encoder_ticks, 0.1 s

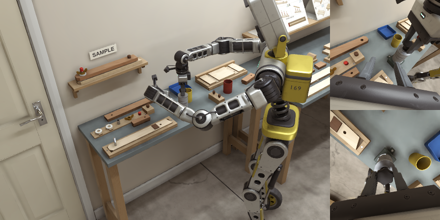R joints 79 10 -77 71 -104 96 36, 509 -22 1001, 0 0 -100, 37 -93 0, 38. L joints 59 25 -42 61 -83 79 -66, 581 92 1030, 6 -80 -60, -100 -7 0, 48. Torso joints 480. Base. Camera -15 1486 2030, 32 -75 -59, -94 -35 -6
2949,2165,1167,2852,869,3142,2463,38,2725,2335,1572,2740,1107,2951,1298,48,480,0,0,2048

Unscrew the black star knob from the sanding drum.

2961,2165,1151,2851,881,3137,2155,0,2725,2335,1572,2741,1107,2952,1299,48,480,0,0,2048
